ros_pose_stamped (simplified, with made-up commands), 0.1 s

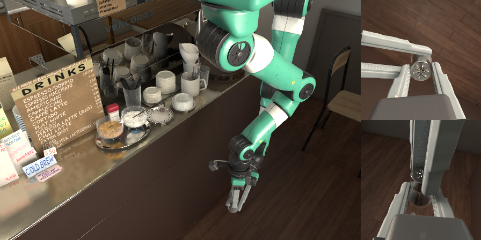R -40 115 912, -11 91 -39, 99 12 0, 30. L -40 118 945, 0 0 -100, -51 86 0, 30. Base. Camera -321 796 1838, 48 -63 -61, -80 -60 -1
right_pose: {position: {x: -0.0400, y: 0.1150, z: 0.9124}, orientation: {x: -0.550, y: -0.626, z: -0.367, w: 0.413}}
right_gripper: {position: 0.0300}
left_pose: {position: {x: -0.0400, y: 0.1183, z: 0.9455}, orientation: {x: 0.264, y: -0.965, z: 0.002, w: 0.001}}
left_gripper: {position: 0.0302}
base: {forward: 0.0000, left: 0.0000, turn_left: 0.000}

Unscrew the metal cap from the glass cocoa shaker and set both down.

right_pose: {position: {x: -0.0401, y: 0.1153, z: 0.9122}, orientation: {x: -0.550, y: -0.626, z: -0.367, w: 0.414}}
right_gripper: {position: 0.0014}
left_pose: {position: {x: -0.0402, y: 0.1183, z: 0.9484}, orientation: {x: 0.429, y: -0.903, z: 0.002, w: 0.001}}
left_gripper: {position: 0.0000}
base: {forward: -0.0001, left: -0.0001, turn_left: 0.000}
